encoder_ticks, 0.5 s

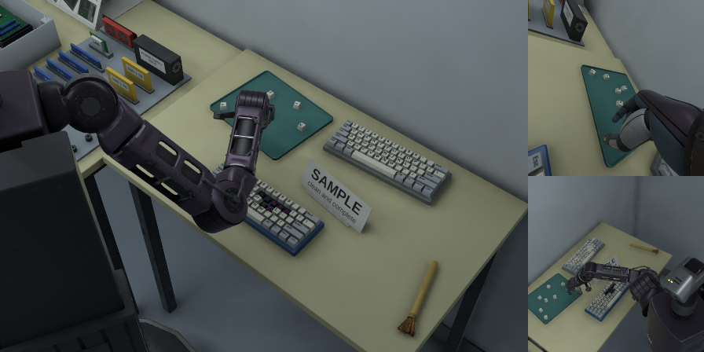R joints -34 31 49 106 46 -62 -1, 250 -518 70, 0 1 -100, 88 -47 -1, 11, tips 12 23 104, 12 56 105, 5 37 61, -8 34 55, -18 32 49. Torso joints 740. Base. Camera -845 -168 1260, 61 -21 -76, -35 -94 -2
1658,2398,2607,3253,2576,1343,2035,11,12,23,104,12,56,105,5,37,61,-8,34,55,-18,32,49,740,0,0,2048

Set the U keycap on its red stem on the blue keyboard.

2110,2399,2356,3040,2074,1170,2494,11,13,23,104,12,56,105,5,37,62,-8,34,55,-18,33,50,740,0,0,2048
